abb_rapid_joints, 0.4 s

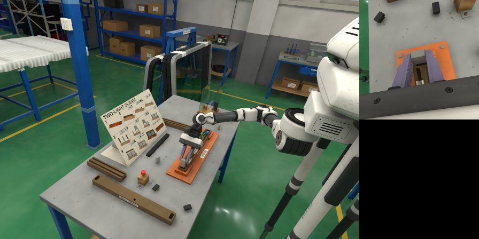R joints 75 77 -100 114 -67 60 -62, 656 38 93, -1 71 -70, 100 1 0, 24. Torso joints 687. Base. Camera 387 760 804, 34 -78 -53, -89 -45 9
MoveAbsJ [75.1,76.8,-99.7,114.2,-67.0,60.4,-61.6], vmax, fine, tool0;
g_MoveTo 23.9;
Set_torso [686.9];
Set_base [0.0,0.0,0.0];

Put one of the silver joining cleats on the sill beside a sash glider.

MoveAbsJ [75.2,76.6,-100.0,114.1,-67.2,60.3,-61.9], vmax, fine, tool0;
g_MoveTo 0.4;
Set_base [0.1,0.0,0.0];
